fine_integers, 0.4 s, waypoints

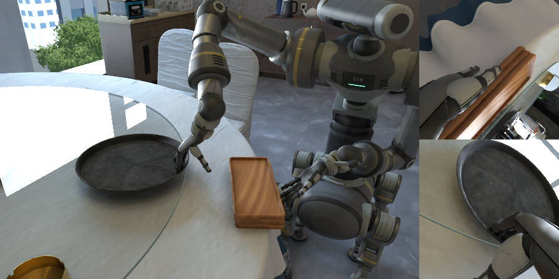R 642 -363 32, 2 26 -97, 12 -96 -26, 81, tips 13 -11 103, 18 89 104, 4 90 105, -10 90 102, -24 88 86. L 529 -105 36, 57 -72 39, -40 17 90, 41, tips 58 -73 73, 29 -122 79, 5 -132 81, -19 -125 78, -41 -104 69. Camera 1337 66 553, -78 -42 -46, -48 88 1
64234,-36311,3237,-28740,-1676,-504,8060,1261,-1055,10322,1785,8924,10419,386,8987,10519,-1045,9009,10226,-2365,8786,8575,52889,-10523,3644,11758,2800,7722,4116,5815,-7345,7299,2873,-12203,7924,512,-13238,8146,-1907,-12451,7800,-4133,-10379,6920

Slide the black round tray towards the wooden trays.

63486,-30050,3137,-28702,-1674,-483,8060,1252,-1034,10329,1774,8784,10495,410,8918,10530,-1048,8992,10230,-2366,8784,8576,52882,-10541,3629,11762,2801,7721,4165,5762,-7343,7295,2887,-12317,7825,520,-13235,8151,-1915,-12452,7796,-4117,-10368,6934
